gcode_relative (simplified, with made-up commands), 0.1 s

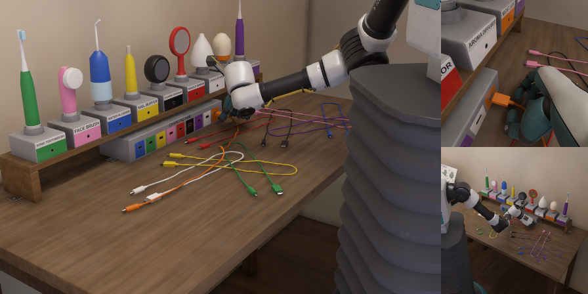R 306 -679 21, 39 -32 -86, -64 -77 0, 11, tips 17 29 106, 18 65 108, 6 43 72, -10 40 62, -22 39 56. Base. Camera 446 792 533, -8 -92 -38, -100 9 -1

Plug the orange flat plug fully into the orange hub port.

G91 G1 X0.1 Y-0.1 Z-0.4 A0.0 B0.0 C0.0 S10.9
M100 (ring) 0.1 -0.6 -0.9
M100 (little) 0.3 0.3 1.1
